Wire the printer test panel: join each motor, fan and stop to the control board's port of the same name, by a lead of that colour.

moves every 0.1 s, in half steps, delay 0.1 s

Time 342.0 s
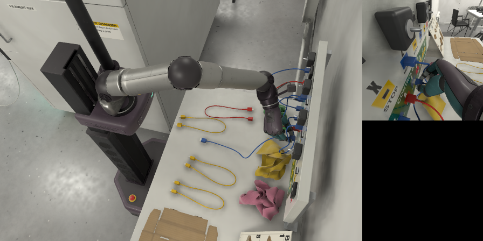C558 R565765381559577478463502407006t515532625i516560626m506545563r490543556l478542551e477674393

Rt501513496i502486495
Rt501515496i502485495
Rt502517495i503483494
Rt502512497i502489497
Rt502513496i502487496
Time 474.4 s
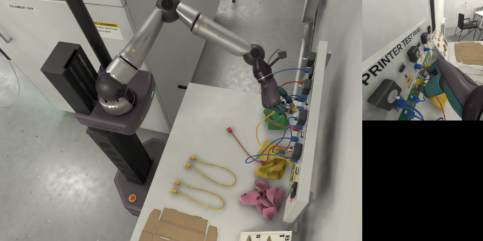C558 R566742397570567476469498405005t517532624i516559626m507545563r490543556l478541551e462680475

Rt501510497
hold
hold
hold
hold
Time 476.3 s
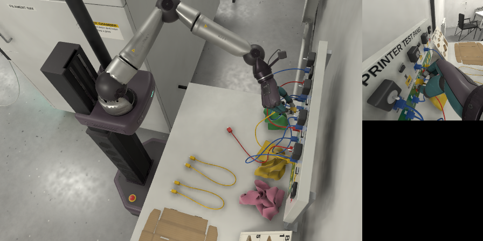C558 R566742397569568477471497404006t516531624i516559626m507545563r490543556l478542551e463680474

R522498493
R514498493506502500500t501508498i501492497
R510496492510502496500
R504496494510500496500m500500501
hold
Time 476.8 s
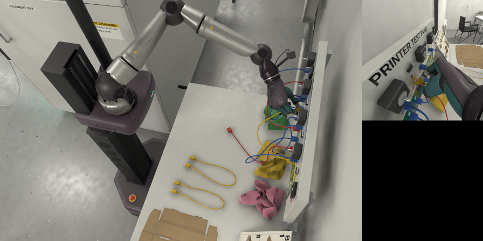C558 R571742396567571478471498404006t516531624i516559625m507545563r490543556l478542551e466679469

Rt500507498i501492498r499500501l501499501
hold
hold
hold
hold
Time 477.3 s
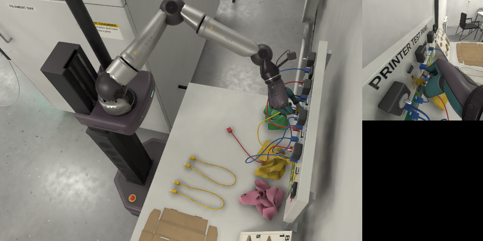C558 R571742396568571480472500404006t516531624i515560626m507545563r489543557l478541552e466679469

hold
hold
hold
R502498498502504500500
R508498498502506500500
R508500498502506500500t501507498i502491497
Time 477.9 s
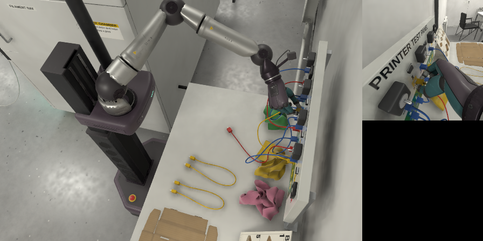C558 R571741396567571479471500404006t515531624i515560626m507545563r489543557l478541552e467679468

Rt502509498i502489497
Rt503510497i502487496r500500499
Rt503512497i502486495l500500499
Rt503513496i502484494m500500499
Rt503515496i503483494
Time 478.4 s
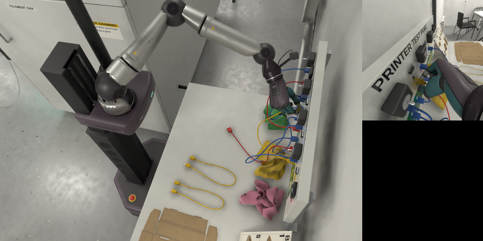C558 R572742396567571478468500405005t514532624i516560626m507545563r490543556l478541551e467680468

hold
hold
R504500498498500500500t504519493i504478491
R508500498494500500500t504520493
R510500498t505521492i504477490
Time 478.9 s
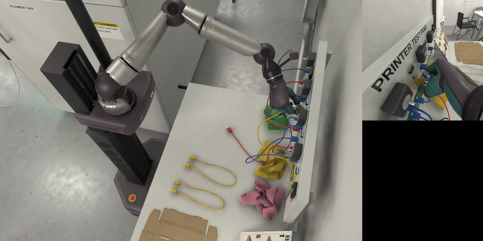C558 R572742395567571477468499405004t514533624i516560626m507545562r490543556l478541551e468680468

R512500499496500500500t505520493
R512500499
R514498497500500500500
Rt506519493i498476489
hold
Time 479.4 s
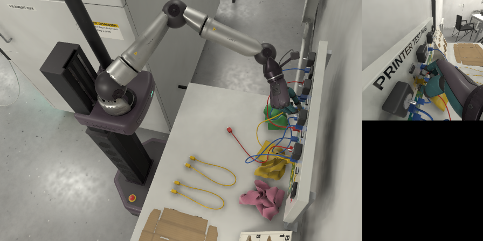C558 R572742395566571476467498406003t514534623i522560626m507545562r490543556l478541551e469682468

R506502498498496500500t509519493
R496504498498494500500i504478491
R494502500
hold
hold
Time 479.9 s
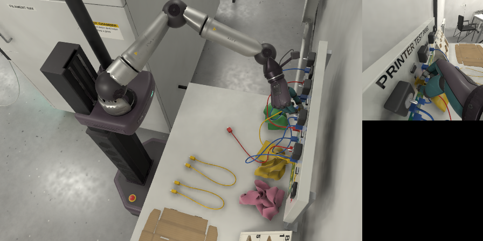C558 R573742395567571477470497405005t516532624i516559625m507545562r490543556l478541551e468681469

hold
R494500500t503511497i502489496
Rt499500500i499500500
R492500500t500498500i499502500
Rt500496500i499504500
R488498501t500491500i500510500m500500502r500499502l500499501
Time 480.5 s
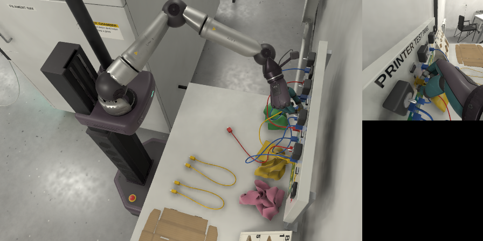C558 R573742396567571477470497405008t516530624i515561626m507545562r490543556l478541551e467681469

R484498503i500509500m500497504r501497503l501498505
R484498503t500496500m500499505r500498506l500499504
Rt499500500m499500506r500499504l501499503
Rm499500506l500500502
Rm500500506r500500502
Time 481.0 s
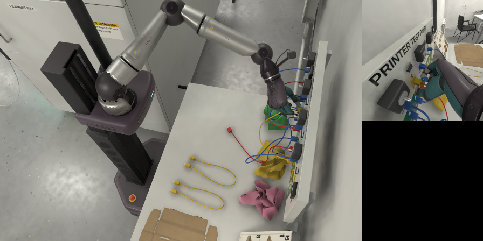C558 R570742396567571477470497405019t515523624i515571626m506544570r490540562l478539556e466680470

Rm500499503r500500502l500500502
R498498498m500500502r500500502
R502500498504500498500r500500502l501500502
R506502496r500500502
R508502496504500498500r500500502l501500502
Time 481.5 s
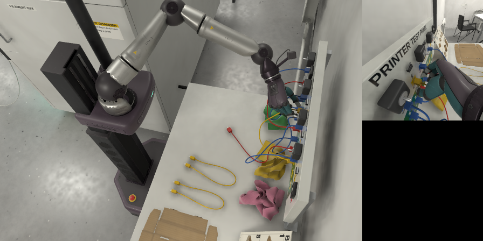C558 R571742396567571478470499405019t515523624i515571626m506543574r490540565l479539559e467680470

R504502496504500498500
hold
R498498498
hold
hold
Rt500504500i500494499
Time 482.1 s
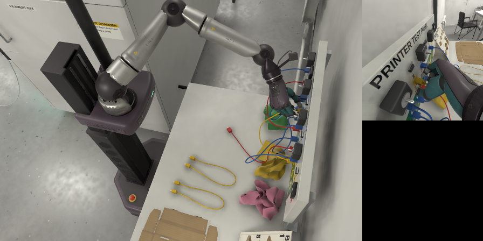C558 R572743396567571479470501405019t515523624i515571626m506543574r490540566l479539560e467680469

hold
Rt500504500i500495500
Rt500504500i500497500
Ri500497500
Rt500503500i500496500
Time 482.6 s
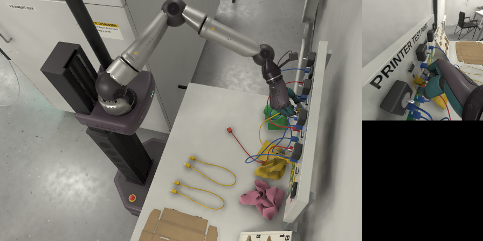C558 R572743396567571479470501405009t515529624i516564625m506543574r490540566l479539560e467680469

Rt500504500i500496500
Ri500496500
Rt500499500
Rt500507498i501492498m500500499r500500499l500500499
Rt502517495i503483494m500500497r500500497l500500497
Rt502524491i504478490
Rm500500497r500500497l501500497
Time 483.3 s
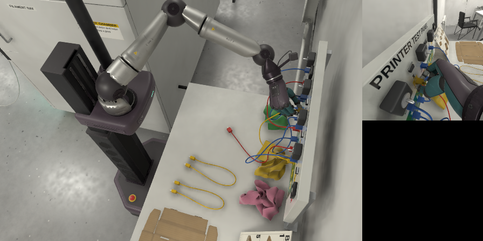C558 R572743396567571479470501405004t515532624i516560625m506543572r490540564l479539558e467680469

Rt502523491i504477490m500500497r500500497l501501498
Rm500500497l501501498
Rm500500497r500500497l500500498
hold
Rm500500497r500501497l500500498
hold
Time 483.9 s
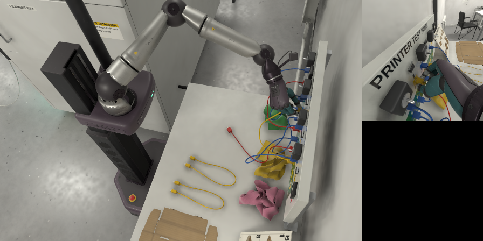C558 R572743396567571479470501405003t515533624i516560625m506544566r490540558l479540553e467680469

Rm500500497r500501498l500501498
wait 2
R500496498500506500500m500501499r499501499l500501499
R502496498500512500500
R502496500500518500500
R504496500500518500500r500502499
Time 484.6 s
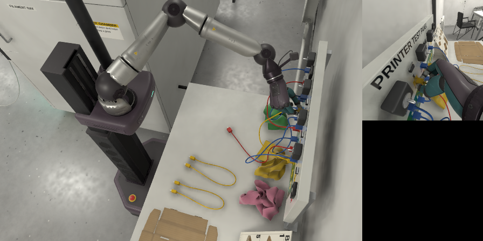C558 R572743396566571476466500406004t514533624i516560625m506544563r490542556l478542551e468682468

R506496498500516500500
R508496496
R508498494500498498500t506522492
R508502494500488498500
R508500494500482498500
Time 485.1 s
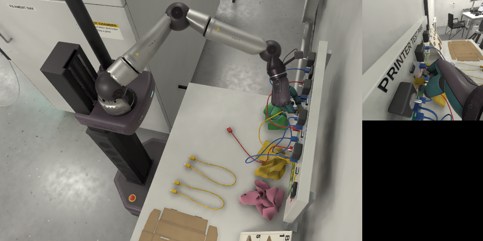C558 R573742396564571472459501409003t512534623i516561625m506545563r490543556l478542551e470684467

R506498494500482500500
R506496496500492500500
R508496498498502500500
R508498498498508498500
R506498498t508522492i504477491
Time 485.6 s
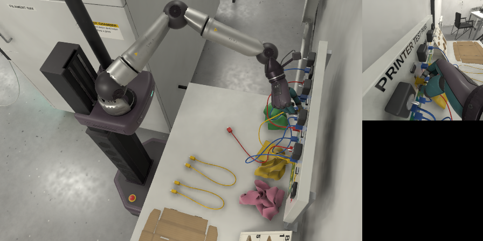C558 R573742395566571475464500407003t512534623i516561625m507545563r490543556l478542551e470683467

R500498498500498498500
R494498498500492498500
R494498498
hold
hold
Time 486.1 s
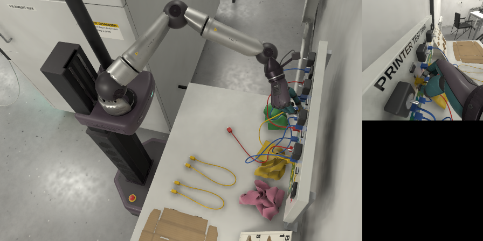C558 R573742396567571476466500406004t514534624i516561625m507545563r490543556l478542551e469682468

hold
Rt504511497i502488496
Rt499500500i500499500
Rt500498500i500502500
Rt500496500i499504500
Rt501491500i499509500m500500502r500499502l500499501
Rt501492500m500497504r500496504l501497503
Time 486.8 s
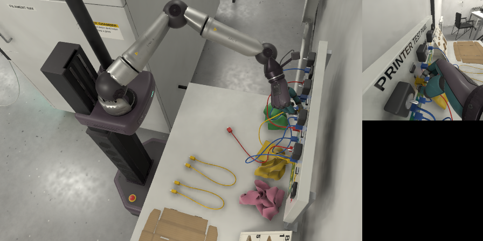C558 R573742396567570476466500406012t513528624i515566626m507545563r490543556l478541551e468682468

Rt501495500m500499507r500499505l501498505
Ri500501499m500500506r500499503
Rm500501506r500501504l500500502
Ri500499500m500500502r500501503l500500502
Rm500500502r500501503
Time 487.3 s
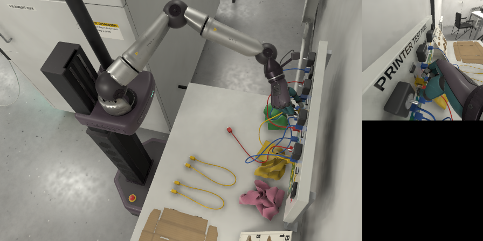C558 R573742396567570476466500406019t514523624i515571625m507543572r490541563l478539556e468682468

Rm500500502r500500502l501500502
R490492502
R480478505r500499501l500500502
R466466510500494502500r500499501
R451460516498484504500l500500501
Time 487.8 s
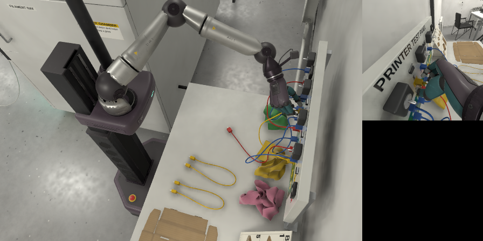C558 R571740397567571476467500406018t514523624i515570626m507543574r490541565l478539559e466679470

R435460521496468506500r500499501
R419460526492452508500
R407466528492440510500
R403476526491434512500
R403490520493432512500
